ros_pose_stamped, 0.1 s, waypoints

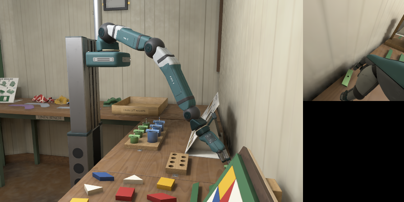R 649 -346 44, 45 26 -86, 31 -94 -13, 51, tips 15 2 124, 15 92 126, 6 44 74. Base. Camera 445 -1296 456, -11 98 -17, 99 11 0
pose: {position: {x: 0.6493, y: -0.3458, z: 0.0441}, orientation: {x: -0.954, y: -0.135, z: -0.248, w: 0.103}}
gripper: {position: 0.0508}
thumb: {thumb_x: 0.0146, thumb_y: 0.0018, thumb_z: 0.1242}
index: {index_x: 0.0149, index_y: 0.0916, index_z: 0.1255}
middle: {middle_x: 0.0064, middle_y: 0.0437, middle_z: 0.0739}
base: {forward: 0.0000, left: 0.0000, turn_left: 0.000}

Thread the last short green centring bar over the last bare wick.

pose: {position: {x: 0.6525, y: -0.3561, z: 0.0448}, orientation: {x: -0.943, y: -0.160, z: -0.287, w: 0.052}}
gripper: {position: 0.0520}
thumb: {thumb_x: 0.0146, thumb_y: 0.0009, thumb_z: 0.1242}
index: {index_x: 0.0149, index_y: 0.0922, index_z: 0.1254}
middle: {middle_x: 0.0064, middle_y: 0.0438, middle_z: 0.0740}
base: {forward: 0.0011, left: 0.0000, turn_left: 0.000}
